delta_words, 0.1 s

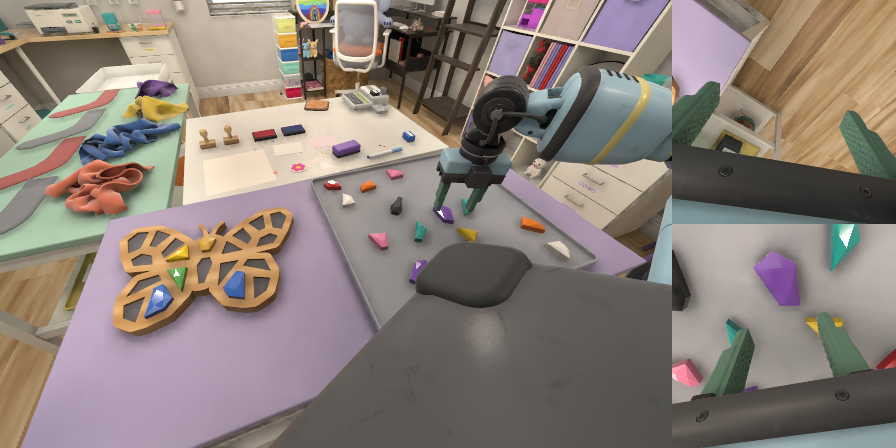R 256 360 408, 0 100 0, 100 0 -5, 58. L -433 146 -108, 0 100 0, -73 0 -68, 110. Base. Head -43 46. Camera 432, 0 72 70, 100 0 0

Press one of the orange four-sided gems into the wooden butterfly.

R right 63 away 1 cw 2 L right 0 tipaway 0 B500500500 E500500
